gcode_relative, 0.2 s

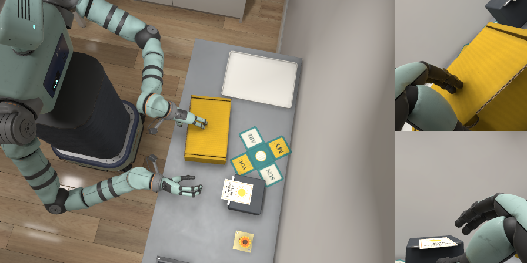R 643 -262 100, 84 41 -35, 54 -57 62, 44, tips 13 11 104, 18 68 105, 3 68 105. L 584 -62 85, 21 2 -98, -97 -10 -21, 75, tips 13 3 105, 18 -83 105, 4 -86 105. Base. Camera 684 -408 1280, -6 27 -96, 98 21 0

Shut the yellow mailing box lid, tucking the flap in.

T1 G91 G1 X9.3 Y-1.7 Z-6.4 A-7.7 B-2.0 C2.8 S44.1
T2 G91 G1 X-0.4 Y-0.4 Z-3.8 A0.0 B0.0 C0.0 S71.5
T2 M100 (index) 0.1 0.9 0.4
T2 M100 (middle) -0.4 3.1 0.5
